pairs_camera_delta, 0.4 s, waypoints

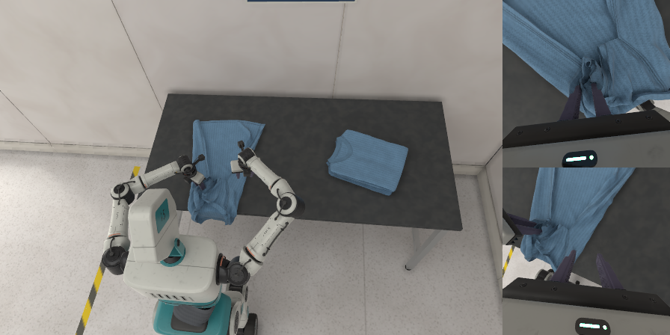R -31 35 1818, -5 30 95, 99 -12 9, 51. L -264 93 1984, 15 43 89, 80 48 -37, 26. Base. Camera 2553, -9 -51 -86

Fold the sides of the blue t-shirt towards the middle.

R: position x=+0 y=+0 z=+0 | L: position x=+0 y=+0 z=+0 rotation rx=+0.0 ry=+0.1 rz=+0.1 grip=-10 | base forward=+0 left=+0 turn_left=+0.0
